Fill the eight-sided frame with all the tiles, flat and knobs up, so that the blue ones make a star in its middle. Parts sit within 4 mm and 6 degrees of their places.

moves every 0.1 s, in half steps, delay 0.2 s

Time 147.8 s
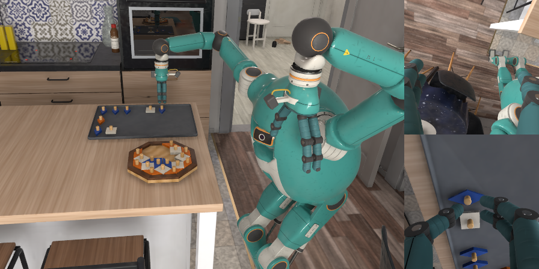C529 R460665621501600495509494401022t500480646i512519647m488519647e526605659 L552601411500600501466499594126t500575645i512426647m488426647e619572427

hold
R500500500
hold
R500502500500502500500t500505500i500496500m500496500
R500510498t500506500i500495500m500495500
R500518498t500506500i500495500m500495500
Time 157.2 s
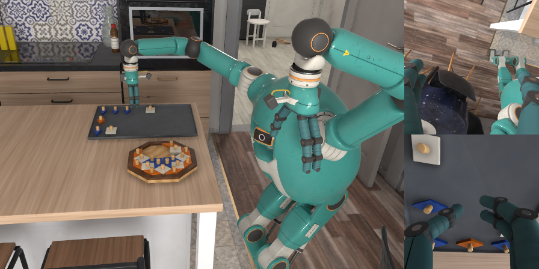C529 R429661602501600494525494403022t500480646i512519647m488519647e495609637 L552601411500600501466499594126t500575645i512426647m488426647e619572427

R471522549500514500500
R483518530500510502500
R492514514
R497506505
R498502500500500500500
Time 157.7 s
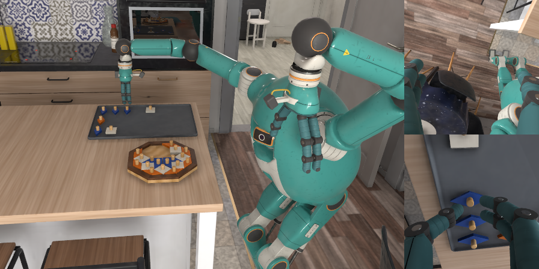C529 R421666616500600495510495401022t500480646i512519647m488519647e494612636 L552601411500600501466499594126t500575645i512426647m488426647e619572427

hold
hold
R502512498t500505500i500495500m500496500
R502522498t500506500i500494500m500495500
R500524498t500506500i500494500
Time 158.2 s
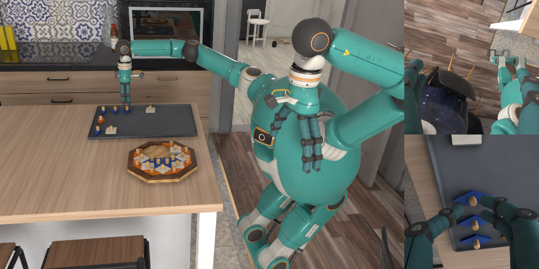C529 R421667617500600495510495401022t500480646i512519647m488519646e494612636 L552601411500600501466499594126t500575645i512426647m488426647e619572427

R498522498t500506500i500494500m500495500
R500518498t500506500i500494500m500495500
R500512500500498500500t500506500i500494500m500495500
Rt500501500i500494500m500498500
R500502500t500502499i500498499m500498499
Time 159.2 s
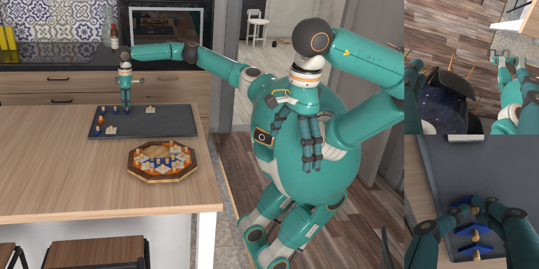C529 R421673616500600495510495401003t500490646i512508647m488512647e493614637 L552601411500600501466499594126t500575645i512426647m488426647e619572427

R503452495500502500500
R508446488500504500500e501476496
R521458469500510500500
R532478447500518500500
R543492430502524498500
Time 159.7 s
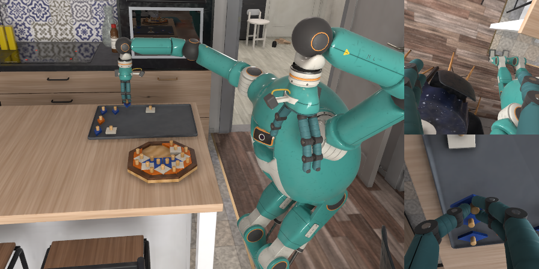C529 R423661613500600495506495400003t500490646i512508647m488512647e495609637 L552601411500600501466499594126t500575645i512426647m488426647e619572427

R549496419500528498500
R552500414500530500500
R554500414500530500500e504488499
R554500414500530498500
R552500414498530498500
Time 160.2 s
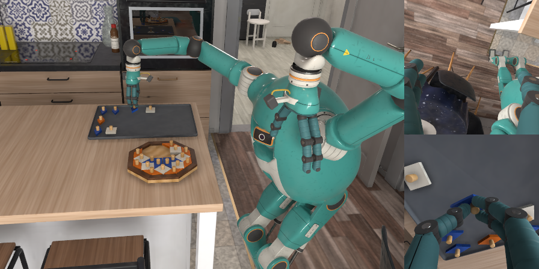C529 R436660591498600496481495402003t500491646i512508647m488512647e497607638 L552601411500600501466499594126t500575645i512426647m488426647e619572427

R551500415498530500500
R552500414500530500500
R552500414500530498500e479488465
R552500414500530498500
R552500414500530500500
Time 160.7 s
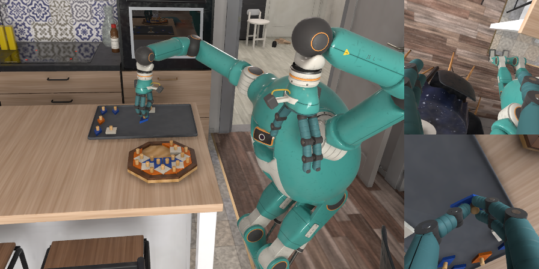C529 R451660567497600496454495411003t500491646i512508647m488512647e493605632 L552601411500600501466499594126t500575645i512426647m488426647e619572427

R552500414498530500500
R552500414498530498500
R552500414500528498500e476484438
R552500414500528500500
R552500414500530500500
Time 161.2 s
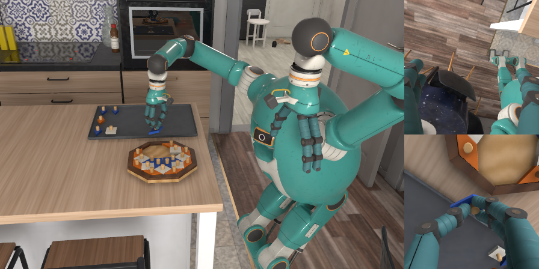C529 R465660543496600497431495427003t500491646i512508647m488512647e486602618 L552601411500600501466500594126t500575645i512426647m488426647e619572427

R551502417500530500500
R546502424500526500500
R537506438498522500500e492492440
R528508454498516500500e497490456
R517506472500510500500
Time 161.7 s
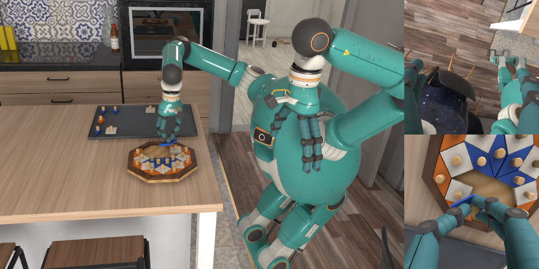C529 R478661521495600498415495447003t500491646i512508647m488512647e481599598 L552601410500600501466499594126t500575645i512426647m488426647e619572427

R508506488
hold
R500500500498500498500
hold
R500500500
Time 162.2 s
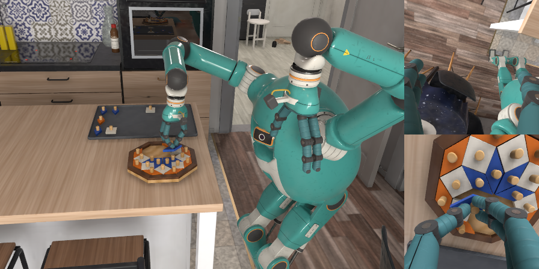C529 R481662517495600498413495451003t500491646i512508647m488512647e481599594 L552601410500600501466499594126t500575645i512426647m488426647e619572427

R500502500
R500508500500502502500
R500516500500504502500
R500522498
R500522498500504500500
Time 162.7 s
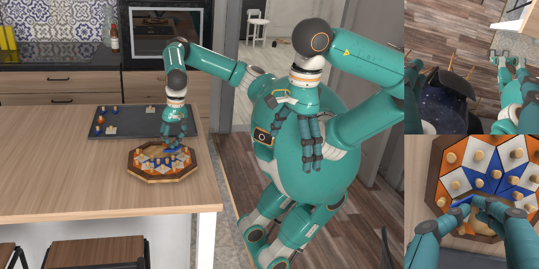C529 R481664517495600498412494452003t500491646i512508647m488512647e480599594 L552601411500600501466499594126t500575645i512426647m488426647e619572427

R500520500
R500518500
R500514500500498500500
R502508502
R502506502500498500500
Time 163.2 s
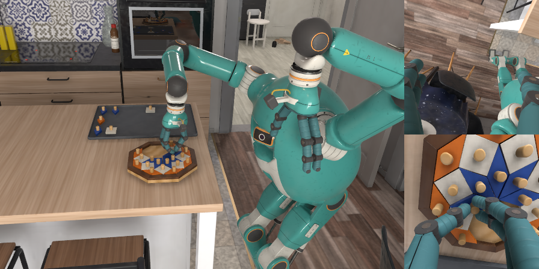C529 R481669517495600498412494453003t500491646i512508647m488512647e479602593 L552601411500600501466499594126t500575645i512426647m488426647e619572427

R500506500
R500504500
hold
hold
R500502500t500502499
R500504500t500501500i500499500m500499500
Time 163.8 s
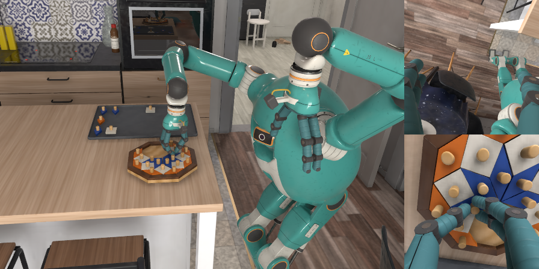C529 R481670517495600498412494453003t500491646i512508647m488512647e479603593 L552601411500600501466499594126t500575645i512426647m488426647e619572427

Rt500499500i500501500m500501500
R500498500t500498500i500503500m500502500
R500482500t500496500i500504500m500504500
R500462500t500495500i500505500m500505500
R500442500t500491500i500509500m500508500
R500436500m500504500
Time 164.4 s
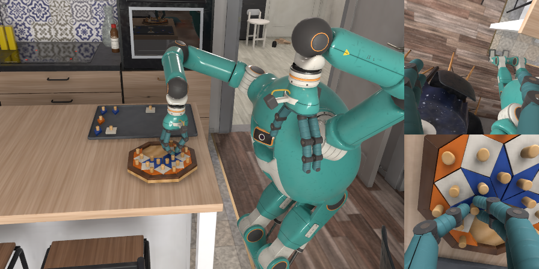C529 R481668517495600498412494453008t500488646i512511647m488515647e480601593 L552601411500600501466499594126t500575645i512426647m488426647e619572427

R500452500m500501500e510474500
R500474500500500498500
R500488500
hold
hold
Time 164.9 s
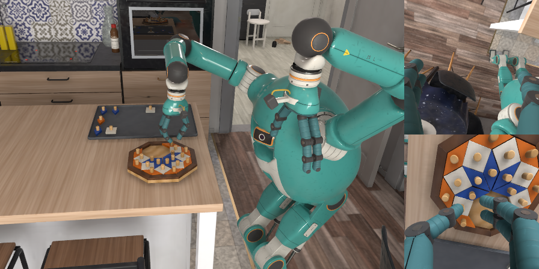C529 R481656517495600497412495453023t500479646i512519647m488519647e482596594 L552601410500600501466499594126t500575645i512426647m488426647e619572427

hold
B500498502
B499493509
B498486518
B497479527
B497473534
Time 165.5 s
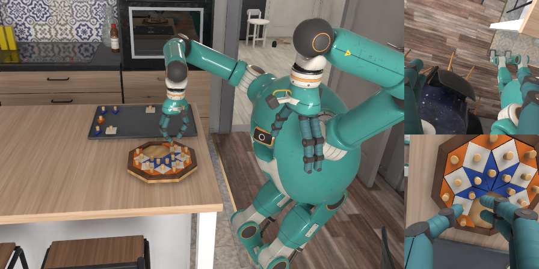C529 R481656517495600498413495451023t500479646i512519647m488519647e480596594 L554601411500600501464499593126t500575645i512426647m488426647e622572431

B497470539
B497468542
B496468542
B496470539
B497473535
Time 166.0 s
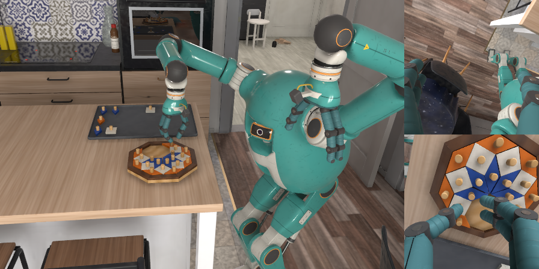C529 R481656516496600497421495439023t500479646i512519647m488519647e468596592 L569601422500600501451499587126t500575645i512426647m488426647e633572452

B498478528
B499485520
B499493511
hold
hold
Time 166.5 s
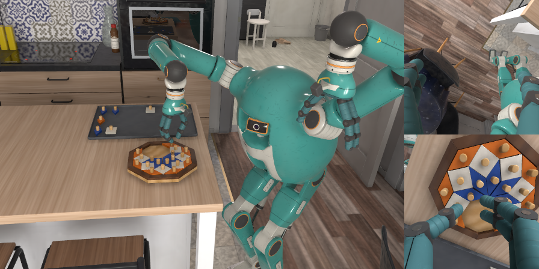C529 R481656516496600496428495431023t500479646i512519647m488519647e461596590 L578601432500600501442500581126t500575645i512426647m488426647e639572466

hold
hold
hold
hold
hold
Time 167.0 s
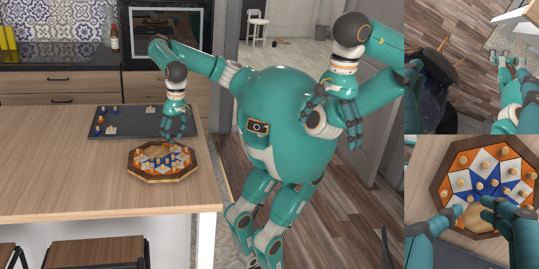C529 R481656516496600496428495431023t500479646i512519647m488519647e461596590 L579601432500600501442499581126t500575645i512426647m488426647e639572466

hold
hold
R493500505500498500500
R483502516500496500500
R464504534500492500500
R443506550500488500500
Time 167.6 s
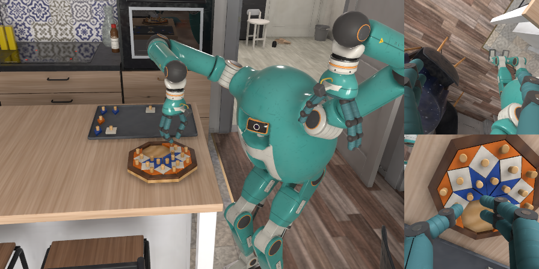C529 R480656517496600496429495430023t500479646i512519647m488519647e461597592 L579601432500600501442499581126t500575645i512426647m488426647e639572466

R428506561500484500500
R421508566500482500500e495514576
R420508569500482500500e499514578
R422510568500482500500e502516573
R422510568500482500500e506512564
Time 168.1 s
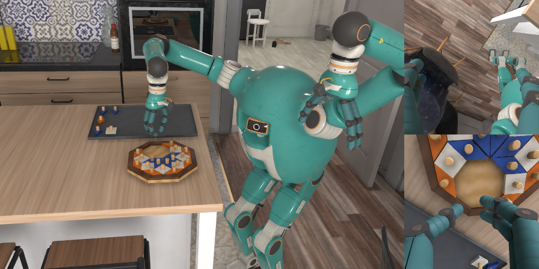C529 R461658534497600495440495420023t500479646i512519647m488519647e459601611 L579601432500600501442499581126t500575645i512426647m488426647e639572466

R420512569500482502500
R420510569500482502500
R422510568500482500500
R422512568500482500500
R422512568500482500500
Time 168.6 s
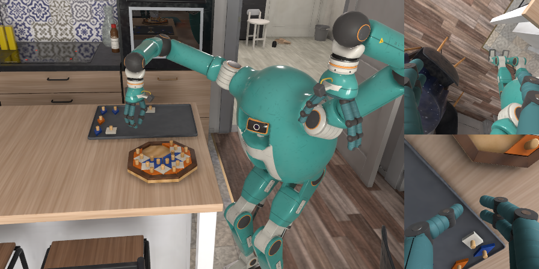C529 R439661553498600495455494411023t500479646i512519647m488519647e461605628 L579601432500600501442499581126t500575645i512426647m488426647e639572466

R420512569500482502500
R420510569500482502500e506506519
R421510566500482500500e504502511
R421510566500482500500
R425510566500482502500
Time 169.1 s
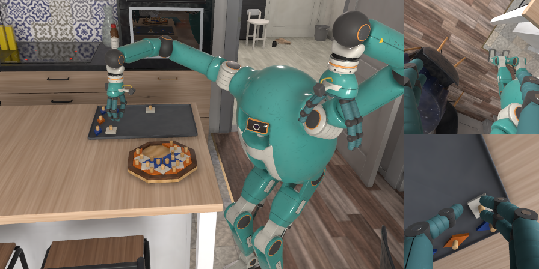C529 R416664572499600494470494405023t500479646i512519647m488519647e463608635 L579601432500600501442499581126t500575645i512426647m488426647e639572466

R430508561500482502500
R442506548500486502500
R456506535500490502500
R474504521502494502500
R488502511
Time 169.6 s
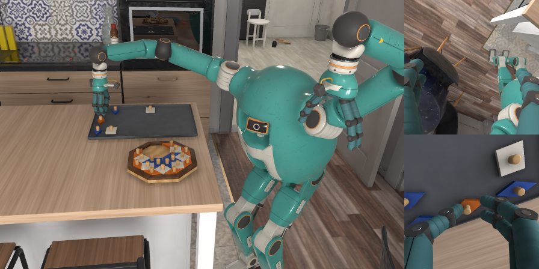C529 R399666588500600494484494401023t500479646i512519647m488519647e461611633 L579601432500600501442499581126t500575645i512426647m488426647e639572466

hold
R500500500500500500500
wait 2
R500510498t500507500i500494500m500494500
R500520498
R500526500t500507499i500494499m500494499
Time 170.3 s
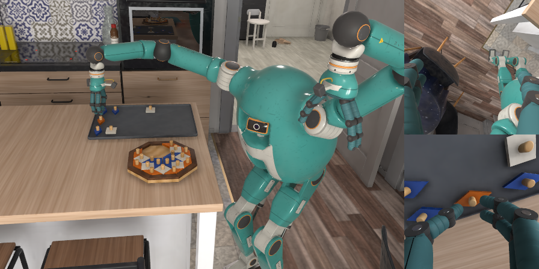C529 R397667589500600495485495401022t500480646i512519647m488519647e461612632 L579601432500600501442499581126t500575645i512426647m488426647e639572466

R500524500t500507499i500494499m500494499
R500516500t500506500i500494500m500494500
R500510500t500505500m500495500
Rt500499500i500495500m500501500
R500504498i500494499m500501499
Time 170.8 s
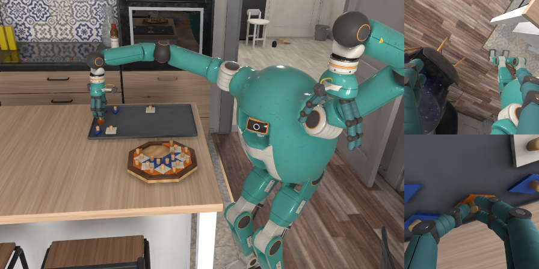C529 R397672589500600495485495401004t500489646i512510647m488511647e461613633 L579601432500600501442499581126t500575645i512426647m488426647e639572466

Rt500504498i500498499m500496499
Rt500506498i500500499
R500498502i500502500m500495499
R500482502t500504499m500496499
R500464500i500499499e506482499
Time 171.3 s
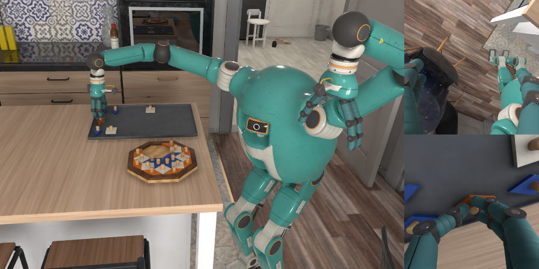C529 R397673589500600495485495401003t500490646i512508646m488511647e461613632 L579601432500600501442499581126t500575645i512426647m488426647e639572466

R504448497
R511442492500504500500
R524456477500514500500
R541476461500522500500
R557490450500530500500
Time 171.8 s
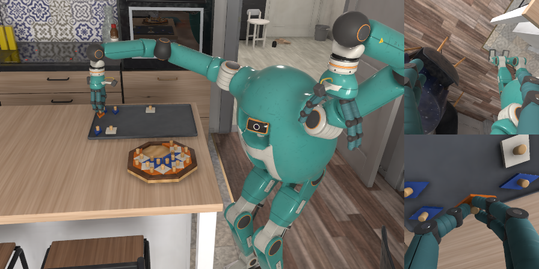C529 R399661587499600495483495402003t500490646i512508646m488512648e462609632 L579601432500600501442499581126t500575645i512426647m488426647e639572466

R566498442500536500500
R570500439500538500500
R570500439500536498500e501488494
R569500437500536498500e500486488
R569500437500538498500
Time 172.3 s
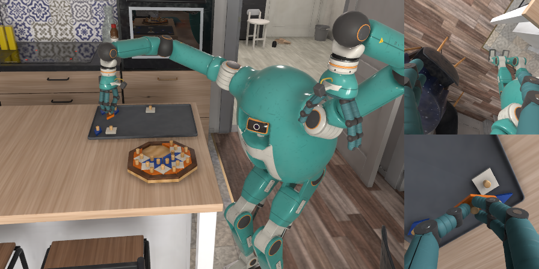C529 R416659572497600495454494412003t500490646i512508646m488512648e463606634 L579601432500600501442499581126t500575645i512426647m488426647e639572466

R568500440500538498500
R568500440500538498500i500500501m500495498
R570500439500538500500
R569500437500538500500
R567500438500536498500e493482453
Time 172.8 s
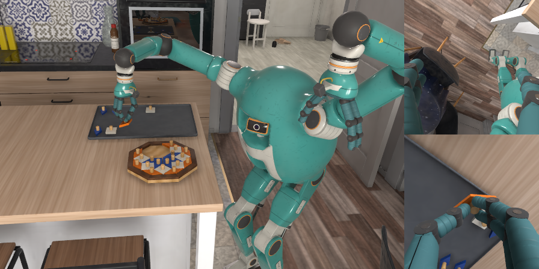C529 R435659555496600497426495433003t500490646i512509647m488511648e461604627 L579601432500600501442499581126t500575645i512426647m488426647e638572466

R568500440500536498500e494480450
R566502442500536500500
R563508445500534500500
R550510455500528498500i500498499
R536510466500520498500
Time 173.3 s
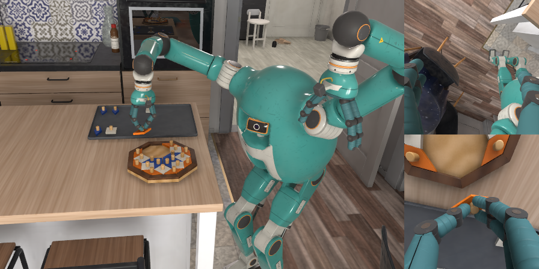C529 R454660538495600498408495462003t500490646i512509647m488511647e459601613 L579601432500600501442499581126t500575645i512426647m488426647e639572466

R520510480500512500500
R511508492498506500500
R504504497
hold
hold
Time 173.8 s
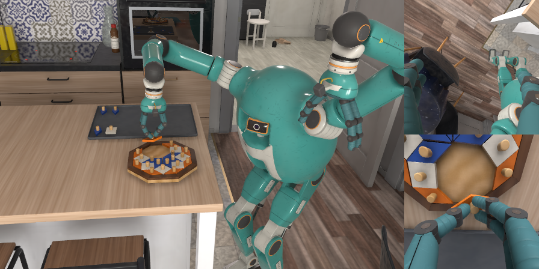C529 R461662532495600498403495475003t500490646i512509647m488511647e459601607 L579601432500600501442499581126t500575645i512426647m488426647e639572466

hold
R500504502500496500500
R500506502500492500500
R498510502498490500500
R498514500498488500500
R498516500500490500500
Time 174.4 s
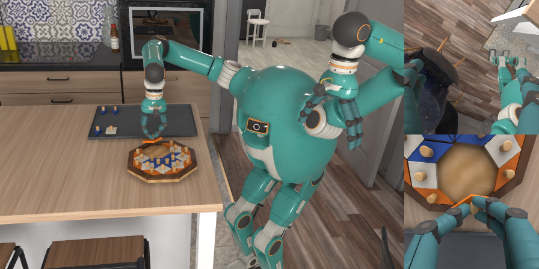C529 R461663532495600498404495471003t500490646i512509647m488511647e458602608 L579601432500600501442499581126t500575645i512426647m488426647e639572466

R500518500500494500500
R500518500
R500518502
R498514502
R497510505
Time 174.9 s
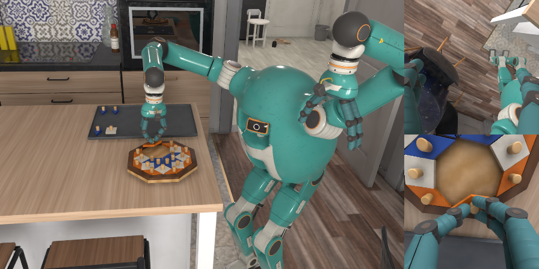C529 R461668532495600497406494466003t500490646i512509647m488511647e458604608 L579601432500600501442499581126t500575645i512426647m488426647e639572466

R496508503
R500506500
R500504500
hold
hold
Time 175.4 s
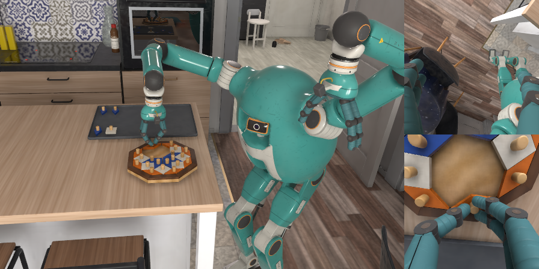C529 R461670532495600497406494466003t500490646i512509647m488511647e457605609 L579601432500600501442499581126t500575645i512426647m488426647e639572466

Rt500502500i500499500m500497499
R500502500t500501500m500499500
Rt500499500i500501500m500501500
Rt500498500i500502500m500502500
R500490502t500497500i500504500m500504500
R500476502t500496500i500505500m500505500
R498462500t500492499i500509499m500508499
R491458504i500507500m500505499e508478509
R475468517500498500500
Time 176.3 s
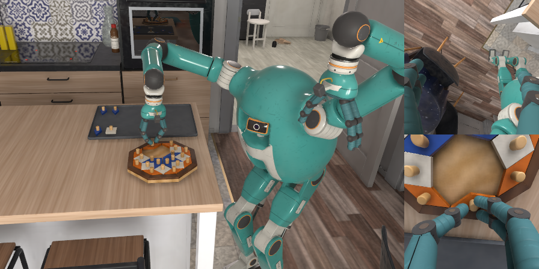C529 R461667533495600497406495466011t500486646i512513647m488515647e458603609 L579601432500600501442499581126t500575645i512426647m488426647e639572466

R455482531
R436494545
R423500556
R419500557
R419500557
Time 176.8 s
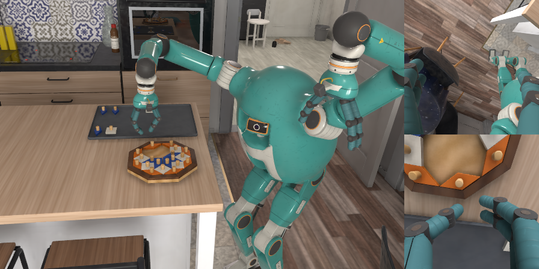C529 R449661541495600497406495465022t500480645i512518647m488519646e459603619 L579601432500600501442499581126t500575645i512426647m488426647e638572466

R419500557502500500500e505504527
R421500556e506498521
R423506554
R428512551
R441518542502500502500
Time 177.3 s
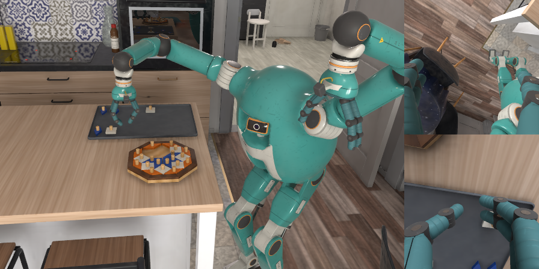C529 R427661557496600498406495465022t500480645i512519647m488519646e461605627 L579601432500600501442499581126t500575645i512426647m488426647e639572466

R457522529
R474520515
R487514509
hold
hold
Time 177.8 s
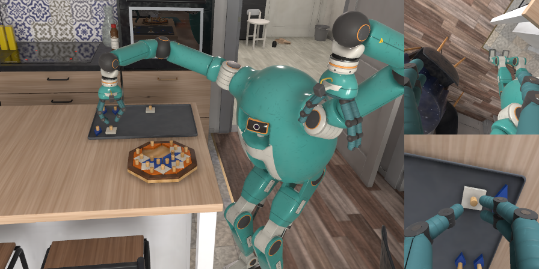C529 R414666566496600499407496465022t500480645i512519647m488519646e460608628 L579601432500600501442499581126t500575645i512426647m488426647e639572466

hold
hold
R500510498t500504500i500495500m500496500
R500520498t500505500
R502526498t500505500i500494500m500496500
R500524500t500505500i500494500m500495500
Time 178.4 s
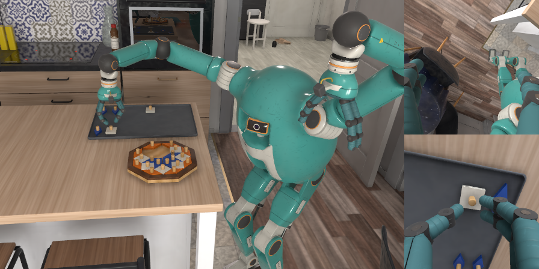C529 R414668566495600499407495465019t500481645i512517647m488518646e460608628 L579601432500600501442499581126t500575645i512426647m488426647e639572466

R500516500t500505500i500494500
R500510500t500505500i500494500m500495500
Rt500505500i500494500m500495500
Rt500501500i500499500m500499500
Rt500502499i500499499m500499499
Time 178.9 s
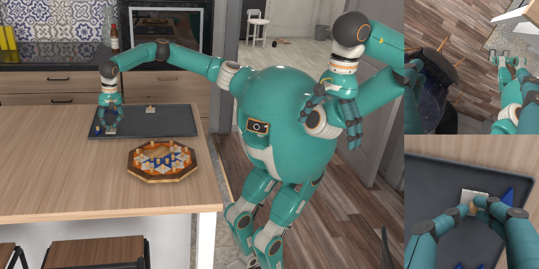C529 R414672566495600499407495465005t500488646i512508647m488512647e460610628 L579601432500600501442499581126t500575645i512426647m488426647e639572466

hold
R500498500t500504499i500497499m500497499
R500484500
R502468500
R504454497498498500500
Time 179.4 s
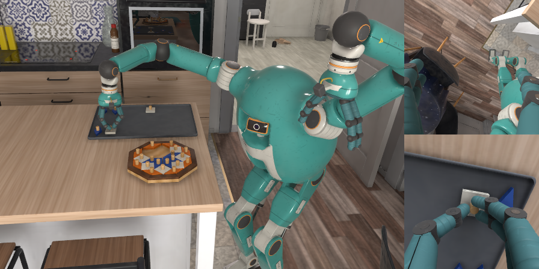C529 R414672566495600499407495465003t500489646i512507647m488512647e460609628 L579601432500600501442499581126t500575645i512426647m488426647e639572466

R511446494498494500500
R529458482500488500500
R549478468502480500500e503484493
R565492457502474500500e502484491
R574498451500470500500
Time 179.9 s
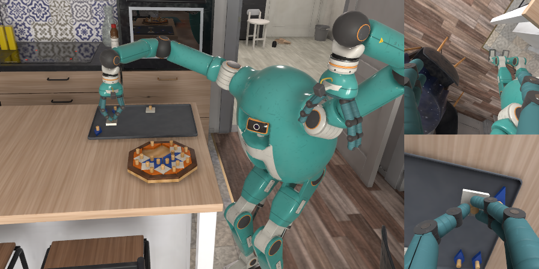C529 R419661563495600498409495458002t500490646i512506647m488512647e461605627 L579601432500600501442499581126t500575645i512426647m488426647e639572466

R577500448500466500500
R577500448502466500500
R578500450502468498500
R579500448500468498500i500499500
R579500448500466500500e494492460
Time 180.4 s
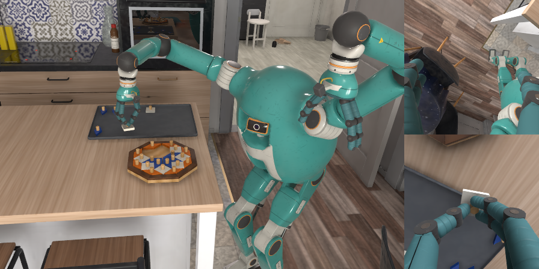C529 R439660549496600498426495433002t500490646i512506647m488512647e460604622 L579601432500600501442499581126t500575645i512426647m488426647e639572466

R578500450500468500500e495490456
R574500451500470498500e497488454
R568504454502470498500e496494450
R556506463500476500500
R542508473500482500500
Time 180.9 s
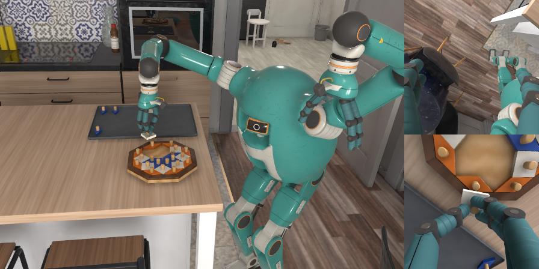C529 R461660535497600497450496414003t500490646i512507647m488512647e458602610 L579601432500600501442499581126t500575645i512426647m488426647e639572466

R526506485500490500500
R513506491500496500500
R504504497500498498500
hold
hold
